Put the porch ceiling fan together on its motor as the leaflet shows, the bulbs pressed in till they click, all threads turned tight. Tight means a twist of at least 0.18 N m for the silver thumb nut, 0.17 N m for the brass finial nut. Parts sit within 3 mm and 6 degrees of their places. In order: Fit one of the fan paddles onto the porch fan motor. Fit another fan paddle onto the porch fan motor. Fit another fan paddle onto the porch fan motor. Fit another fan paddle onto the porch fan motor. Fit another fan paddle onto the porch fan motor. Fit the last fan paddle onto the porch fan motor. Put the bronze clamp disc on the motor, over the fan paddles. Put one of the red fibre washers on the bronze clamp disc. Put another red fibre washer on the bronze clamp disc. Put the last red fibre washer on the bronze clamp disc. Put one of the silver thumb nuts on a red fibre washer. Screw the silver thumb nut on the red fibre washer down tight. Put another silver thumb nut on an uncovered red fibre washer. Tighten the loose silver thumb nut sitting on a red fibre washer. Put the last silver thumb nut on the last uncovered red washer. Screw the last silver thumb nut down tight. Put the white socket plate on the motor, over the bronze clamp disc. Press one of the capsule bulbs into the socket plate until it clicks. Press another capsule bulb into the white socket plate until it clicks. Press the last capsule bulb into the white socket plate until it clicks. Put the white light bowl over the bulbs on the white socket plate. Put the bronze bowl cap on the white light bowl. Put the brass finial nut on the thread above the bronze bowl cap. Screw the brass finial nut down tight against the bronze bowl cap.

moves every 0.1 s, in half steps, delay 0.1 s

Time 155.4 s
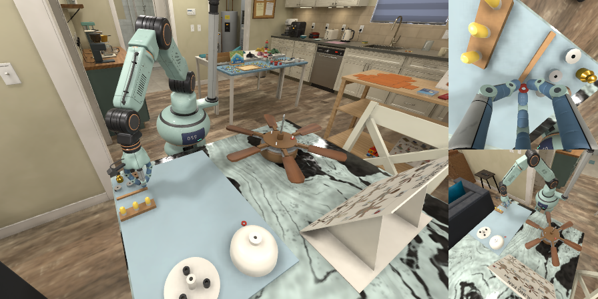C535 R424635387500600500446500584012t500486647i513508647m487506646e438521454

R584448545502452500500
R596458552502444500500m507498497
R601462555500442500500
R603464556500440500500
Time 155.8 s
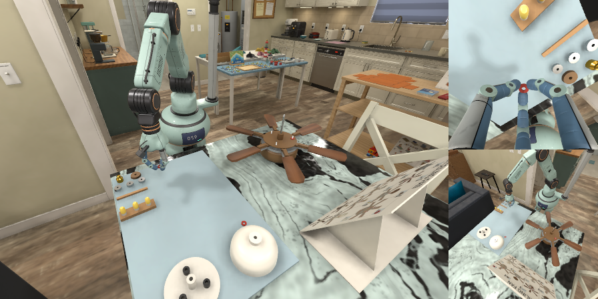C535 R442623396500600500419500559012t500486647i513508647m488507646e446510465

R603466556502440500500
R603466556502440500500
R603466556502440500500
R603466556502442500500
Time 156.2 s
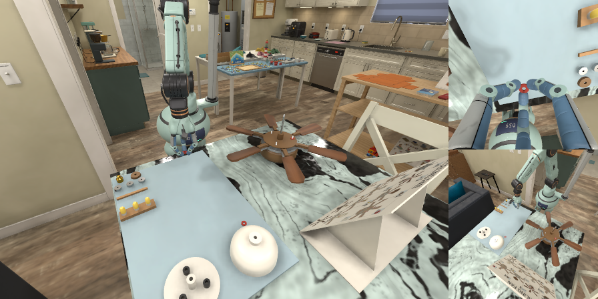C535 R464615409499600499401499517013t500487647i513508647m488507646e454503477

R603466556501442498500
R603464556501440498500
R601464557502440500500
R603466556502442500500
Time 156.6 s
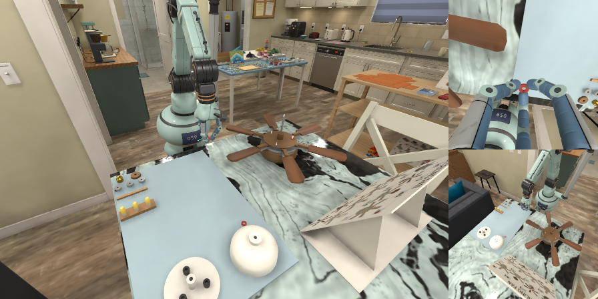C535 R486608421499600499404499473012t500487647i513508647m488507646e459498488

R605466556501442498500
R605466556501440498500i493494496
R603464556502440500500
R603464556502440500500
